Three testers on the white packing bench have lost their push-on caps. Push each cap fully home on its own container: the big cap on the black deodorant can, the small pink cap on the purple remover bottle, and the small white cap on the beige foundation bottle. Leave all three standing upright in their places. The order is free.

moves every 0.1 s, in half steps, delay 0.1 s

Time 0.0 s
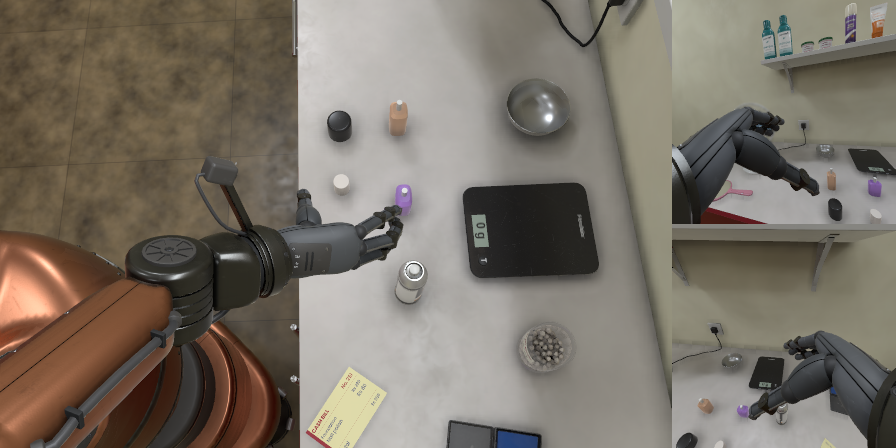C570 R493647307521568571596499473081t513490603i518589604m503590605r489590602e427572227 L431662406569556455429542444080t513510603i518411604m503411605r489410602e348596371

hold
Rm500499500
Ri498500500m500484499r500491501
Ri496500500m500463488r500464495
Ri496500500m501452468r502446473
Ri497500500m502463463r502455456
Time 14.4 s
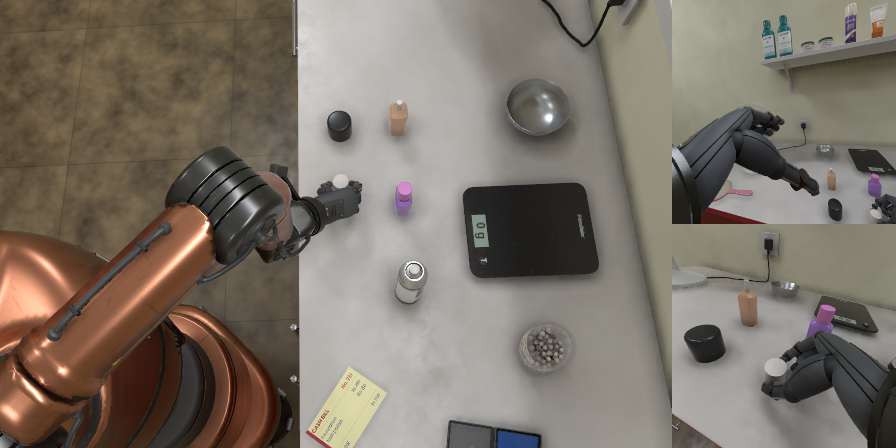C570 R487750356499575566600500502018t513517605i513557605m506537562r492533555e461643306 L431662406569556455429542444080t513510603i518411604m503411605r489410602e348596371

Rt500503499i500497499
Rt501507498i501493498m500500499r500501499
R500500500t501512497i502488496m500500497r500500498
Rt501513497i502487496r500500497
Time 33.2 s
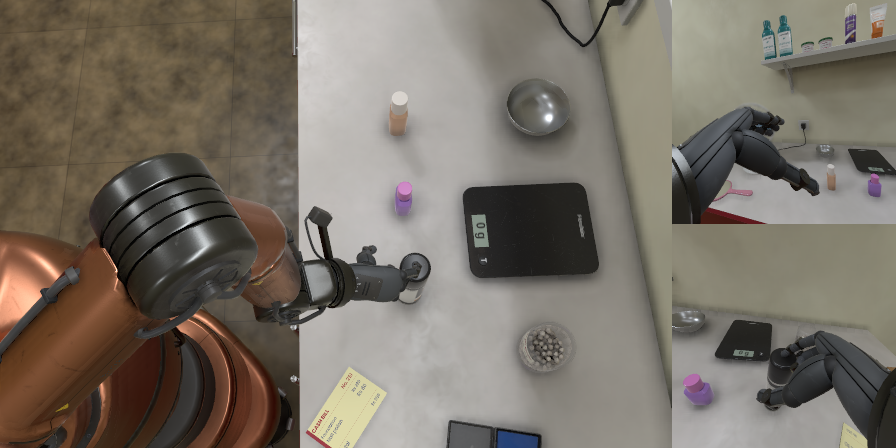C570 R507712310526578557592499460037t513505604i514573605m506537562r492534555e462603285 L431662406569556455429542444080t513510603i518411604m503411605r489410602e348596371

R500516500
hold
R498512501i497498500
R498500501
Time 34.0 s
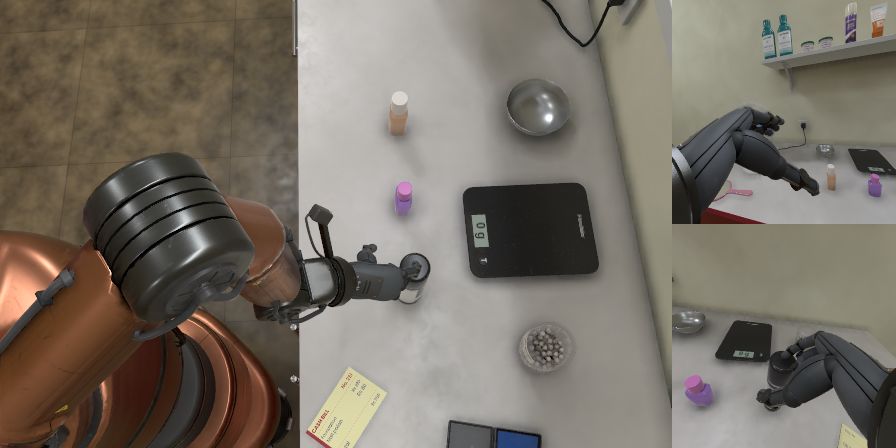C570 R507710310525578557592499460037t513505604i512572605m506537562r492534555e461601284 L432663406569556454429542444080t513510603i518411604m503411605r489410602e348596371

Ri501501500
hold
hold
R500498500
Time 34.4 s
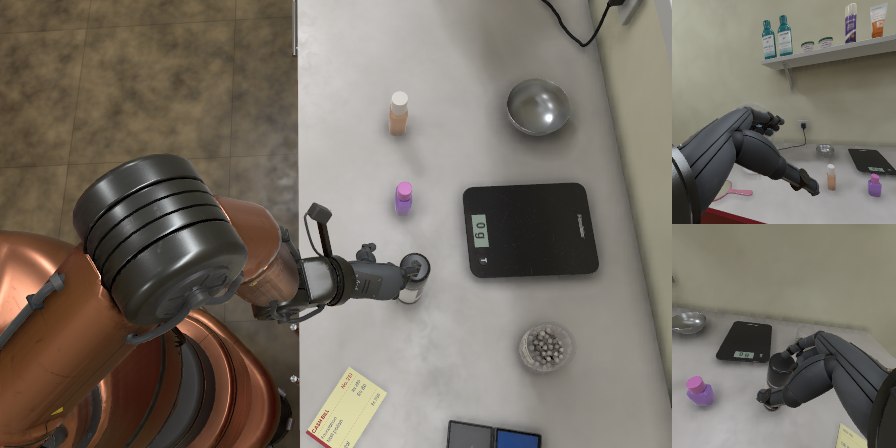C570 R507709310525579557592500460037t513505604i512573605m506537562r492534555e461600283 L432662406569556455429542444080t513510603i518411604m503411605r489410602e348596371

hold
R500496500
hold
hold
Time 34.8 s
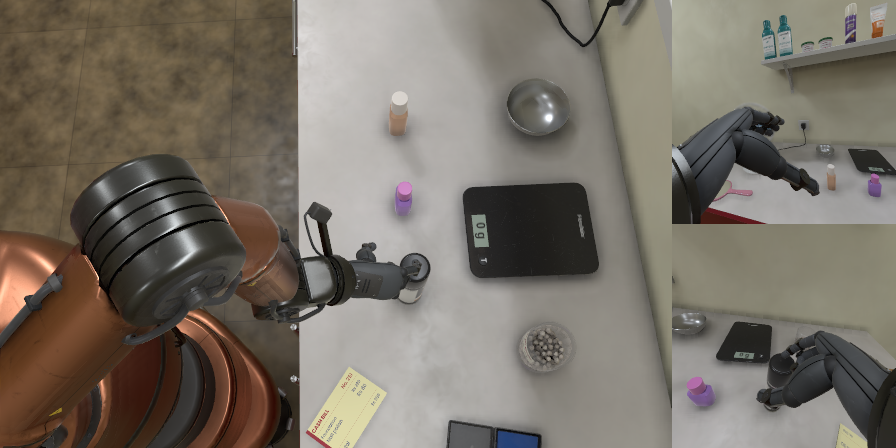C570 R507709310525578557592500460037t513505604i512573605m506537562r492534555e461600283 L431662406569556455429542444080t513510603i518411604m503411605r489410602e348596371

hold
R487484493t500489500i500511500
R476466484t500488500i500513500
R464452478
R456446474
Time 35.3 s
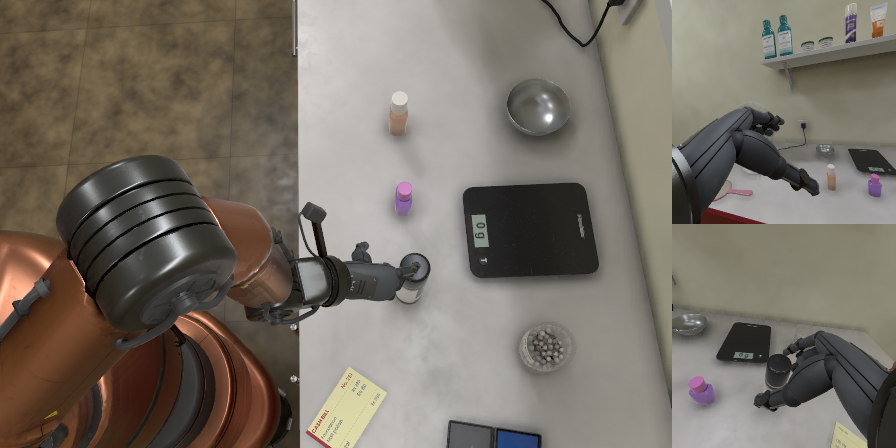C570 R505705309525578557592500460050t513498605i512582606m506537562r492534555e459596281 L432663406569556454429542444080t513510603i518411604m503411605r489410602e348596371

R461454477
R471468482
R487484492
hold
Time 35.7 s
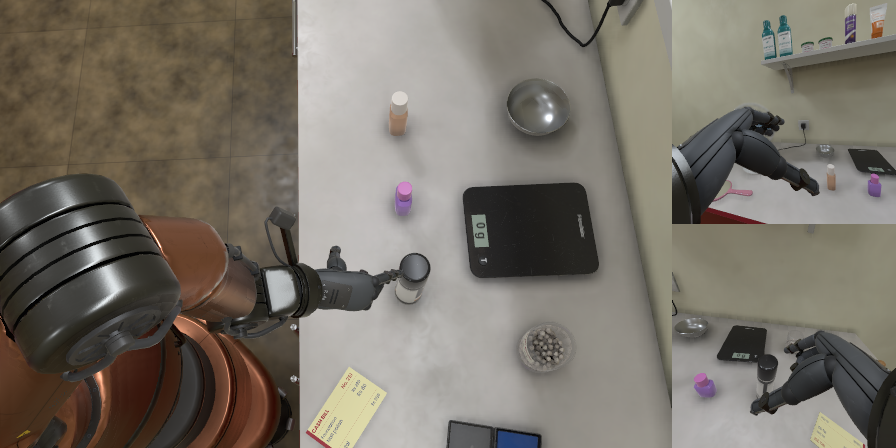C570 R497695304525578557592500460055t513493604i512584605m506537562r492534555e453587273 L431662406569556455429542444080t513510603i518411604m503411605r489410602e348596371

R500500500
hold
hold
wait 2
R500502500
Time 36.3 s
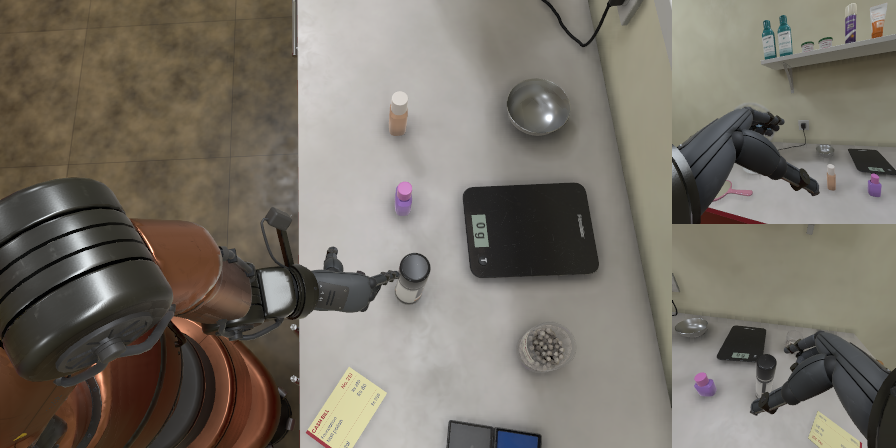C570 R496695304525578557592500460055t513493604i512584605m506537562r492534555e452586273 L431662406569556455429542444080t513510603i518411604m503411605r489410602e348596371

hold
hold
hold
hold
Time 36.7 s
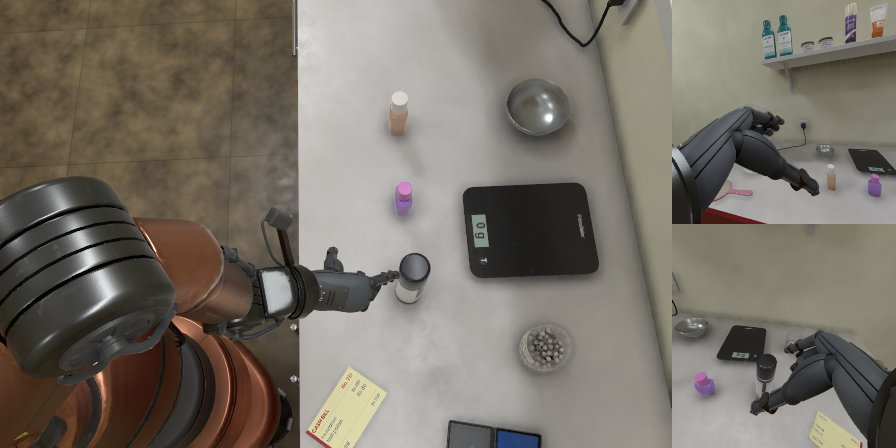C570 R496695304525578557592500460055t513493604i512584605m506537562r492534555e452586273 L432662406569556455429542444080t513510603i518411604m503411605r489410602e348596371

hold
hold
hold
hold
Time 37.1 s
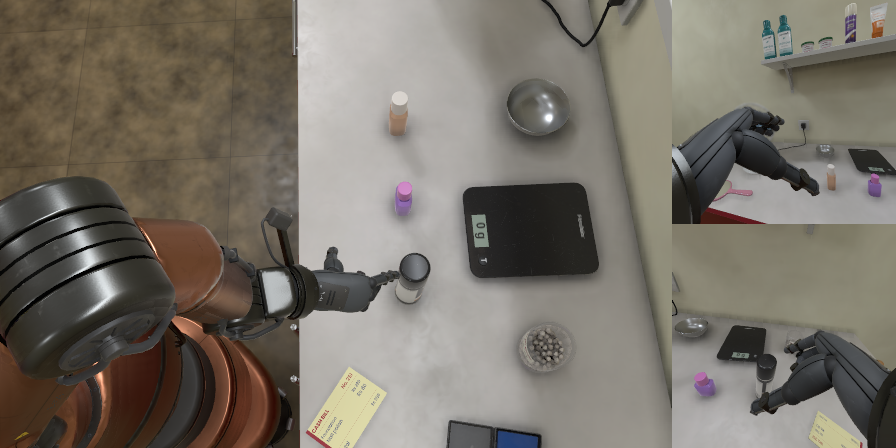C570 R496695304525578557592500460055t513493604i512584605m506537562r492534555e452586273 L432662406569556455429542444080t513510603i518411604m503411605r489410602e348596371

hold
hold
hold
hold
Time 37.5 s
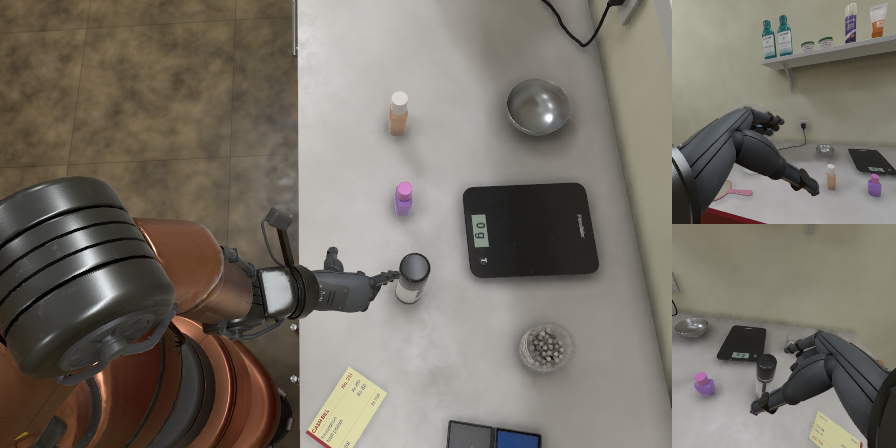C570 R496695304525578557592500460055t513493604i512584605m506537562r492534555e452586273 L432662406569556455429542444080t513510603i518411604m503411605r489410602e348596371

done
